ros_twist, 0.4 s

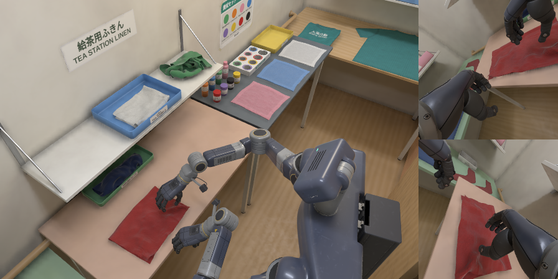R 586 -62 90, 13 12 -98, 59 79 18, 46, tips 15 17 124, 21 77 126, 4 77 125, -13 78 122, -28 80 109. L 452 73 89, 13 13 -98, -93 -33 -16, 46, tips 15 -17 124, 21 -77 125, 4 -77 125, -12 -78 122, -28 -80 109. Base. Camera 175 590 1279, 23 -65 -72, -94 -34 0

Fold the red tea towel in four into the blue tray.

right_twist: {linear: {x: 0.000, y: -0.002, z: 0.000}, angular: {x: 0.01, y: 0.00, z: 0.00}}
right_gripper: {position: 0.046}
right_thumb: {thumb_x: 0.000, thumb_y: 0.000, thumb_z: 0.000}
right_index: {index_x: 0.000, index_y: 0.000, index_z: 0.000}
right_middle: {middle_x: 0.000, middle_y: 0.000, middle_z: 0.000}
right_ring: {ring_x: 0.000, ring_y: 0.000, ring_z: 0.000}
right_little: {little_x: 0.000, little_y: 0.000, little_z: 0.000}
left_twist: {linear: {x: 0.000, y: -0.002, z: 0.000}, angular: {x: 0.00, y: 0.00, z: 0.00}}
left_gripper: {position: 0.046}
left_thumb: {thumb_x: 0.000, thumb_y: 0.000, thumb_z: 0.000}
left_index: {index_x: 0.000, index_y: 0.000, index_z: 0.000}
left_middle: {middle_x: 0.000, middle_y: 0.000, middle_z: 0.000}
left_ring: {ring_x: 0.000, ring_y: 0.000, ring_z: 0.000}
left_little: {little_x: 0.000, little_y: 0.000, little_z: 0.000}
cmd_vel: {linear: {x: 0.064, y: -0.286}, angular: {z: 0.528}}
